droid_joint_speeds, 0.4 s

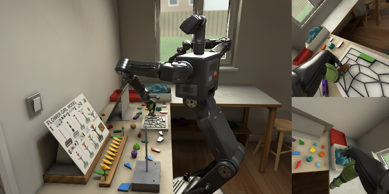R joints 26 109 -15 129 88 -58 38, 380 -369 1117, 0 0 -100, 100 0 0, 96, tips 15 -12 123, 21 106 124, 4 106 125, -13 107 122, -28 104 102. L joints 96 14 -137 104 52 -9 38, 373 -28 830, 0 -1 -100, -14 99 -1, 6, tips 14 -31 124, 16 -60 125, 7 -44 67, -10 -42 59, -21 -40 54. Torso joints 460. Base. Camera -433 1173 1438, 55 -77 -31, -82 -58 -2

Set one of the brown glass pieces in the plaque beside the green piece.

[-0.02, 0.00, 0.05, 0.00, 0.01, -0.03, 0.01, 0.00, 0.000, 0.000, 0.000, 0.000, 0.000, 0.000, 0.000, 0.000, 0.000, 0.000, 0.000, 0.000, 0.000, 0.000, 0.000, 0.21, -0.38, -0.32, -0.19, -1.15, 0.65, 1.03, 1.00, 0.000, 0.000, 0.000, 0.000, 0.000, 0.000, 0.000, 0.000, 0.000, 0.000, 0.000, 0.000, 0.000, 0.000, 0.000, -0.006, 0.000, 0.000, 0.000]
